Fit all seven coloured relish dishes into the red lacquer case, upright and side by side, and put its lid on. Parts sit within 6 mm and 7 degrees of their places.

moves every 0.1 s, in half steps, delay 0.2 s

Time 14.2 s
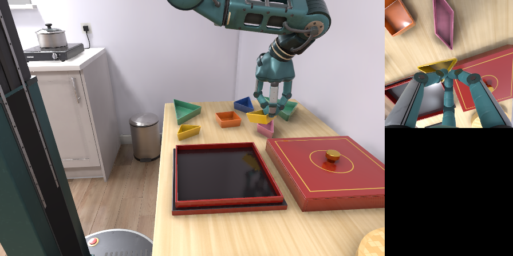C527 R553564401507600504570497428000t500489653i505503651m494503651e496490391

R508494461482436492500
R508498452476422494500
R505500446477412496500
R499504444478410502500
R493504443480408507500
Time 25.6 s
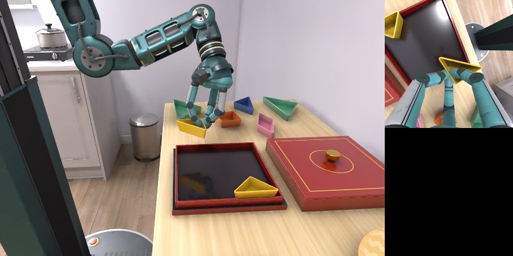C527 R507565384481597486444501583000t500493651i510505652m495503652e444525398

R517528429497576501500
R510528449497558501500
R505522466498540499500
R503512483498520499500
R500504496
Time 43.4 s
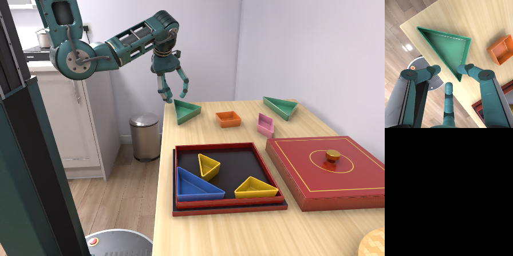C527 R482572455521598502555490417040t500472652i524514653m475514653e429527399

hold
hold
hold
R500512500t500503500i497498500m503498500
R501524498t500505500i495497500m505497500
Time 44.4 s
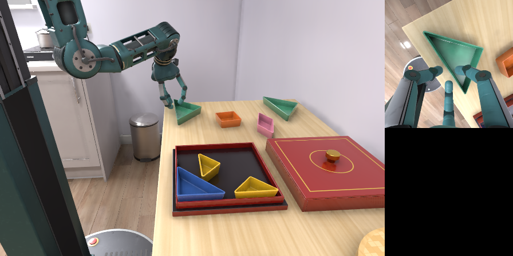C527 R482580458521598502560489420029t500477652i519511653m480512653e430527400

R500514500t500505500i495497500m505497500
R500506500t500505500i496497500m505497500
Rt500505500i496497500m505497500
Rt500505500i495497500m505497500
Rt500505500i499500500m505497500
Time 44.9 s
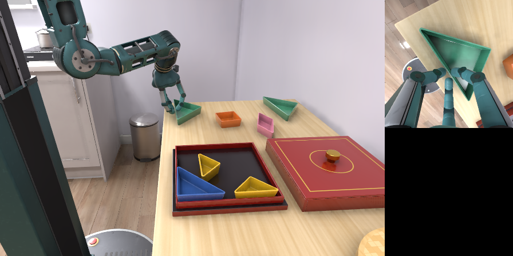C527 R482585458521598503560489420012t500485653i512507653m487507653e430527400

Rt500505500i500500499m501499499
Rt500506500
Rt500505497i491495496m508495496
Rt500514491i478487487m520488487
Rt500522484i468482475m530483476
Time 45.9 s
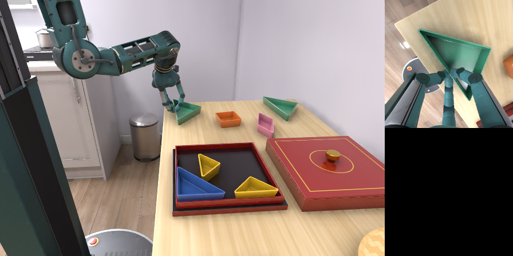C527 R482585458521598502560489420000t500494651i509505653m494503651e430527400

R503444495501504498500
R512432475502518497500
R523432451501536494500
R537440425501556494500
R545452406500570496500
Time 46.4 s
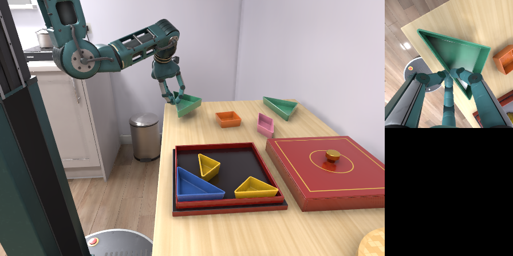C527 R483575456522598502555489417000t500494651i509505653m495503651e429527399

R552466394501576498500
R553478392500578500500
R556490391501580498500
R556496391501580498500
R555504389501580498500
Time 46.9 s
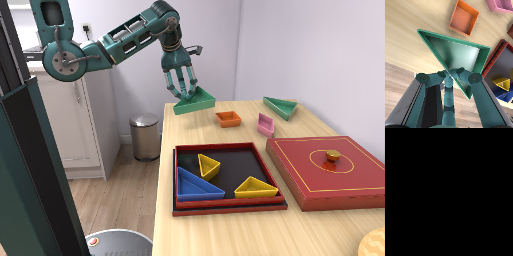C527 R494564432521597489499489401000t500494651i509505653m494503651e424527396

R557510390501578498500
R555522398500576500500
R551532409499568502500
R538534432498552503500
R525530455500536504500
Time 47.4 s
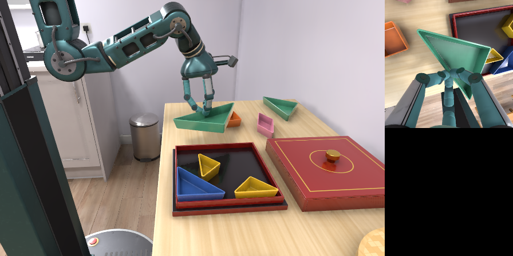C527 R508566404510598480435491425000t500494651i509505653m495503651e428527396

R513518477499518502500
R504508493498506499500
hold
hold
hold
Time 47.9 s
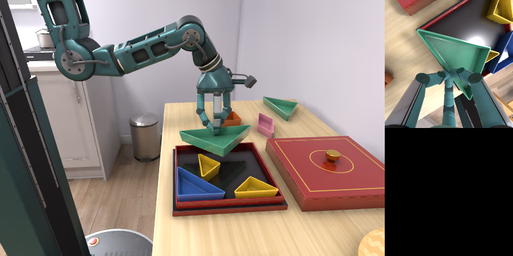C527 R513572393501598479416489446000t500494651i509505653m495503651e433527396

hold
R500506500499502502500
R500516500498506503500
R500526500498506503500
R500530500
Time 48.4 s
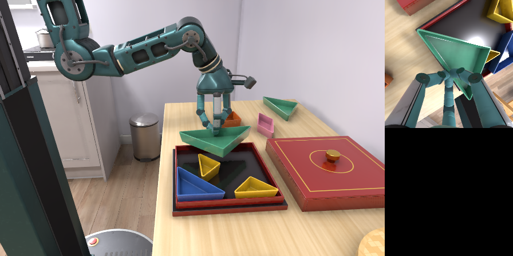C527 R513573393501598478416489447000t500494651i509505653m495503651e433527396

R500528500
R498524499
R498518499
R500510500
R500504500
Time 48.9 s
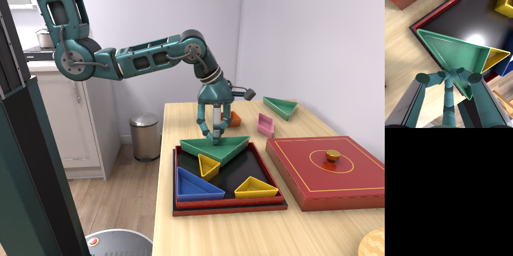C527 R513580393499597478415487449000t500494651i509505653m495503651e433527396

hold
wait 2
Rt500521486i470482475m528484476
Rt500509493i482490487m515492488
Rt500495499i499499497m498501498
Rt500490501i505503500m492505501
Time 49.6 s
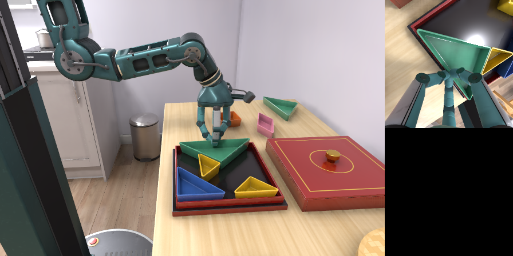C527 R513581393499597478415487449000t500494651i509505653m494503651e433527396

Rt500491502i505503500
Rt500493502i505503500m492504502
Ri502501500m496502501
Rt500499500m499501500
R500494500
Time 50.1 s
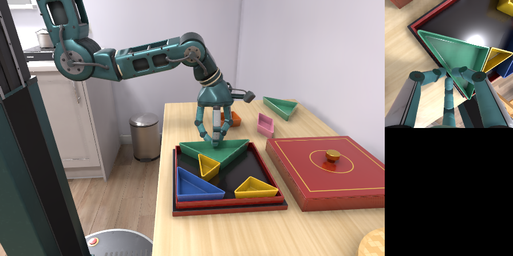C527 R513581393499597477415487449015t500484652i514508652m487508652e433527396

R500484500t500501500
R500476500
R500478500
R500484500i499500500
hold
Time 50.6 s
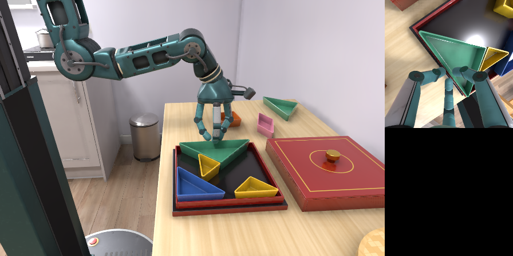C527 R513578393499597477415487449017t500484652i515509652m486508652e433527396

hold
hold
R511484509501500498500t500494500i505503500m495503500
R524468523504498497500t500488500i510506500m490506500
R547464542506492494500
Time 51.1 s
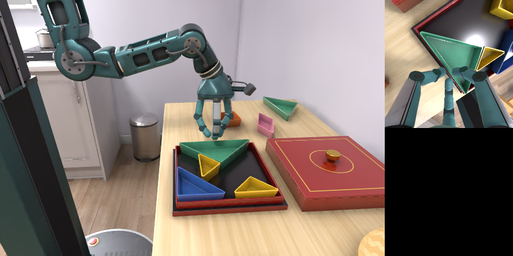C527 R513576393499597477415487449016t500484652i514508652m486508652e433527396

R565472559509488491500
R581480573510488490500
R589486579510488490500
R590494585510486490500
R588500581510484490500
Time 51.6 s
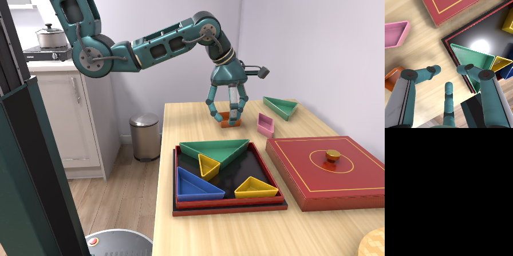C527 R527569405506598483418495443039t500472652i524514652m476514652e444525398

R580510574509484489500
R571520565509486489500
R552524547507488492500
R535522528504492493500
R516516513
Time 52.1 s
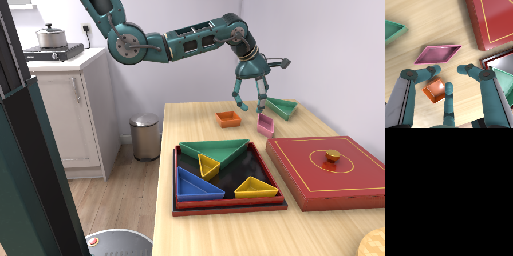C527 R549570425516598492426507433039t500472652i524514652m476514652e462519404

R503506504501498498500
hold
hold
hold
hold
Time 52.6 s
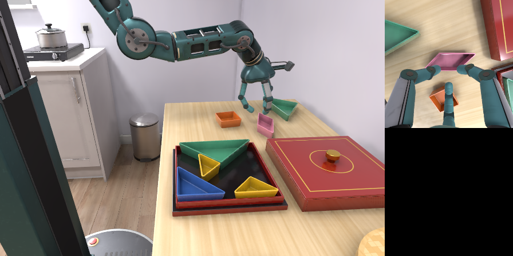C527 R553573429519598494429510430039t500472652i524514652m476514652e465517405

R500512500t500505500i496498500m504498500
R500524500
R498534499t500505500m504498500
R500536500t500505500i496498500m504498500
R500534500t500505500i496498500m504498500
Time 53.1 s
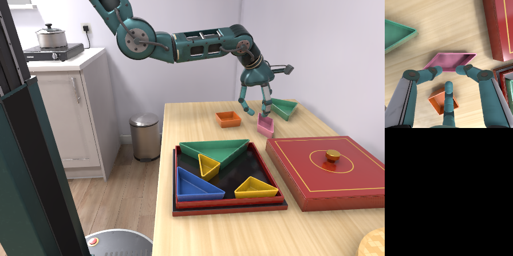C527 R553577429519598494429510430032t500476652i521512652m479512652e465517405

R500528500t500505500i496498500m504498500
R500520500t500505500i496498500m504498500
R500514500t500505500i496498500m504498500
Rt500505500i496498500m504498500
Rt500505500i496498500m504498500
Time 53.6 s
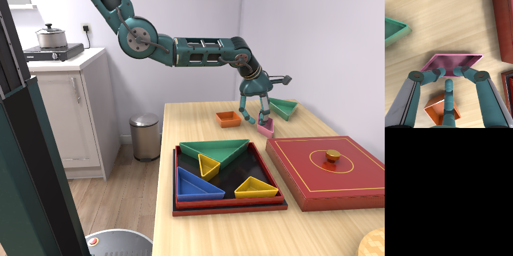C527 R553584429519598494429510430019t500484652i516509652m484509652e466517406

Rt500505500i496498500m504498500
Rt500505500i496498500m504497500
Rt500505500i496498500m504497500
Rt500501500i496497500m501500500
Rt500499500i496497500
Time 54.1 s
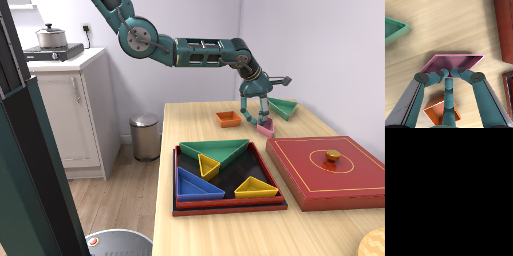C527 R553585429519598494429510430006t500491653i511506652m489507653e467516406

Ri495497500
Rt500502499i498499499m503498499
Rt500510495i490494493m512493493
Rt500517490i481489485m521488486
Rt500518490i479488484m523487484
Rt500513492i484491488m518490488
